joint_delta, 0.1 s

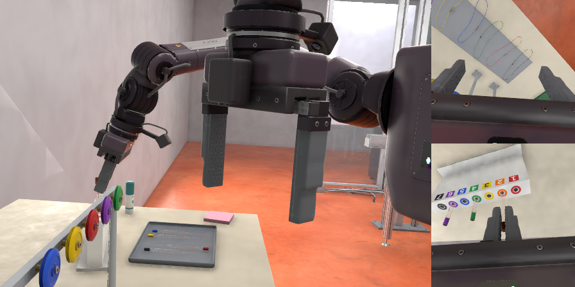R joints 8 113 -20 100 -60 6 135, 435 -584 169, 28 -20 -94, 58 82 -1, 6. L joints 149 -9 -139 82 -34 64 -171, 500 -41 305, 0 0 -100, 0 100 0, 110. Torso joints 747. Camera 740 222 397, -59 -79 -15, -81 59 6

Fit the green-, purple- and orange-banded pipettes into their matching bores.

R489492485502524486502501 L500500500500500499500500
